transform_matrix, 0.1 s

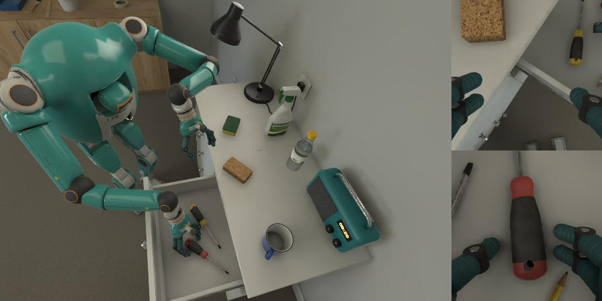R 656 -230 705, 51 -15 -85, -10 -99 12, 52, tips 0 -35 145, 12 34 147, -12 34 146. L 520 37 928, 44 -8 -89, -25 -97 -4, 85, tips 0 52 145, 12 -51 147, -12 -51 146. Camera 805 -384 1625, -23 54 -81, 86 50 9
right matrix: 0.857 -0.102 0.506 0.656 -0.027 -0.988 -0.155 -0.230 0.515 0.119 -0.849 0.705; gripper: 0.052; thumb: 0.000 -0.035 0.145; index: 0.012 0.034 0.147; middle: -0.012 0.034 0.146
left matrix: 0.862 -0.249 0.441 0.520 -0.241 -0.968 -0.077 0.037 0.446 -0.040 -0.894 0.928; gripper: 0.085; thumb: 0.000 0.052 0.145; index: 0.012 -0.051 0.147; middle: -0.012 -0.051 0.146

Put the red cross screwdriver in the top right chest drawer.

right matrix: 0.857 -0.102 0.506 0.657 -0.026 -0.988 -0.155 -0.230 0.515 0.119 -0.849 0.718; gripper: 0.090; thumb: 0.000 -0.056 0.144; index: 0.012 0.049 0.147; middle: -0.012 0.049 0.146
left index: 0.012 -0.051 0.146
